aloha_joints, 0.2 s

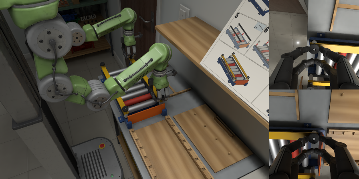R joints -5 -12 45 82 115 153 -153, 457 -167 111, 0 -1 -100, 6 -100 1, 22, tips 18 -19 147, 18 19 146, -18 6 142, -18 -6 142. L joints 5 -25 84 42 48 -131 136, 459 233 113, -7 -1 -100, 6 -100 0, 23, tips 19 19 147, 18 -20 146, -18 -6 142, -18 6 142. Torso joints 789. Base. Camera 118 -758 799, 25 69 -68, 92 -39 -5
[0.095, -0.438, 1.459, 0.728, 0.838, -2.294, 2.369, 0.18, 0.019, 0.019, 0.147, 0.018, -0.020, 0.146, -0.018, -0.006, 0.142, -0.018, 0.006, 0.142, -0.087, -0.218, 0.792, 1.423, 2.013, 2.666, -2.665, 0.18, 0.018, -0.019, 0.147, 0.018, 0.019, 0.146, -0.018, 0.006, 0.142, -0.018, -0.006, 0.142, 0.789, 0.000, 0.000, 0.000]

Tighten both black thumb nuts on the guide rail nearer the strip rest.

[0.094, -0.402, 1.369, 0.829, 0.850, -2.364, 1.906, 0.07, 0.019, 0.006, 0.142, 0.018, 0.000, 0.139, -0.018, -0.001, 0.139, -0.018, 0.002, 0.140, -0.082, -0.239, 0.845, 1.390, 2.082, 2.636, -2.117, 0.06, 0.018, -0.004, 0.141, 0.018, -0.001, 0.139, -0.018, -0.001, 0.139, -0.018, 0.000, 0.139, 0.785, 0.000, 0.000, 0.000]
